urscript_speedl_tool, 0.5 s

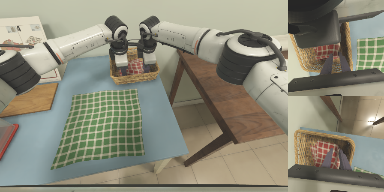R 8 437 522, -5 96 28, 18 29 -94, 26. L -105 429 498, -5 96 29, 17 29 -94, 26. Base. Head 0 52. Camera 1298, 0 79 62, 100 0 0

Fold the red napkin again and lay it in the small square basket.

speedl(in_tool([-0.001, -0.003, -0.065, 0.00, 0.00, 0.00]), a=5) # right
rq_move(203) # right
speedl(in_tool([0.000, -0.003, -0.064, 0.00, 0.00, 0.00]), a=5) # left
rq_move(202) # left
set_base([0.000, 0.000, 0.000])
set_head([0.00, 0.00])
